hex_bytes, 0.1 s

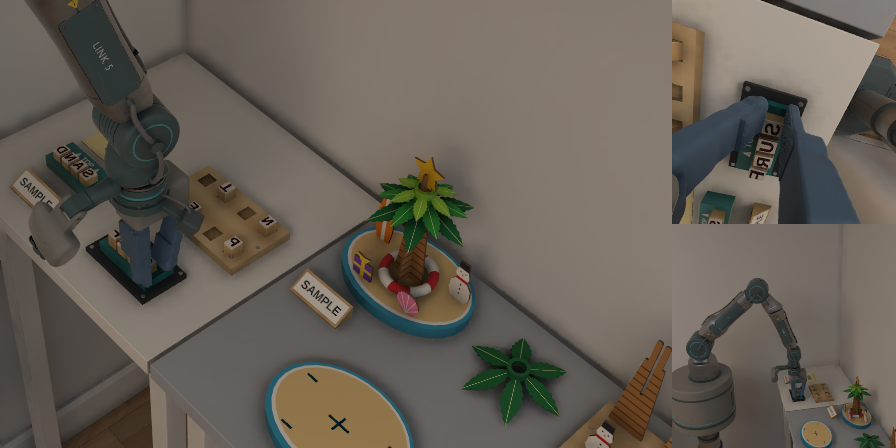R -149 1076 945, 0 100 1, -72 1 -70, 18. Camera 1928, 6 71 70, 100 -9 0

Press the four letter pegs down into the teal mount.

800800800800800800AEE
